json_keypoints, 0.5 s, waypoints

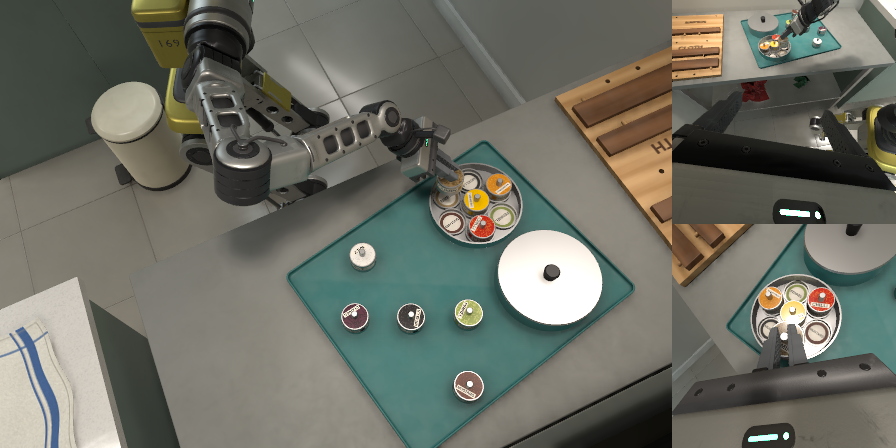R 498 -335 118, 66 -9 -74, -13 -99 0, 11. L 377 163 347, 18 -80 -58, -98 -12 -13, 110. Camera 374 -933 1142, -9 43 -90, 100 2 -9
{"right": {"points": [418.4, -324.6, 207.0, 499.9, -319.7, 117.6, 495.9, -350.9, 117.8]}, "left": {"points": [355.9, 258.6, 416.8, 313.3, 155.2, 338.7, 441.1, 171.2, 355.8]}}

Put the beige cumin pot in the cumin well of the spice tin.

{"right": {"points": [418.6, -325.6, 161.9, 499.4, -326.2, 72.6, 496.8, -346.5, 72.7]}, "left": {"points": [355.8, 258.6, 416.8, 313.3, 155.1, 338.6, 441.1, 171.3, 355.7]}}
